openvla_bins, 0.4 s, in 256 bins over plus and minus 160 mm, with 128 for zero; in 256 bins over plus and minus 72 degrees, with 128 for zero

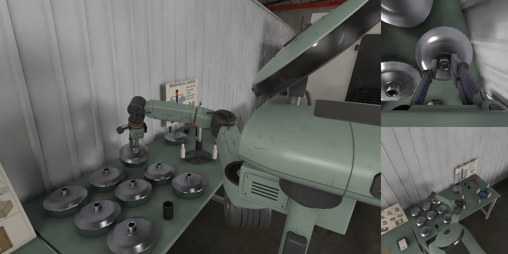R -273 98 1034, -21 74 63, -43 -65 62, 28. Base. Camera 568, 2 -94 -33

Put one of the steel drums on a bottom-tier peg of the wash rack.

145 114 128 128 125 127 32 128 128 128
